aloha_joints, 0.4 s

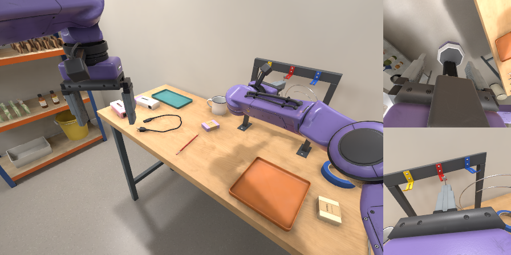R joints 118 13 40 55 16 99 73, 753 -361 284, 52 -86 0, -86 -52 1, 0. L joints 165 -1 14 74 33 -111 50, 498 155 328, 0 0 -100, 0 -100 0, 94. Torso joints 662. Camera 138 -6 546, 82 -5 -57, -6 -100 0
[2.877, -0.016, 0.251, 1.288, 0.582, -1.943, 0.878, 1.00, 2.057, 0.229, 0.697, 0.955, 0.280, 1.722, 1.275, 0.00, 0.662]

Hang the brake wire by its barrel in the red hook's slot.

[2.876, -0.016, 0.251, 1.287, 0.582, -1.944, 0.878, 1.00, 2.010, 0.224, 0.715, 0.864, 0.285, 1.661, 1.274, 0.00, 0.662]
